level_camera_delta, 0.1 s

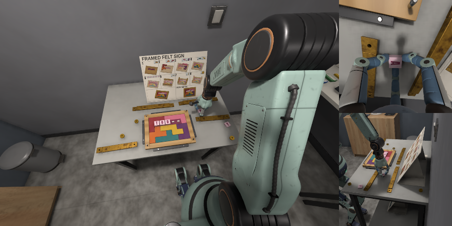R 209 638 417, 0 100 2, 21 -2 98, 30, tips 0 -24 146, 20 12 146, -19 11 145. Base. Camera 656, 0 85 53, 100 0 0

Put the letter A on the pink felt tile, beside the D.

R492476496500501500485t500505499i495496498m503498499 B500500500
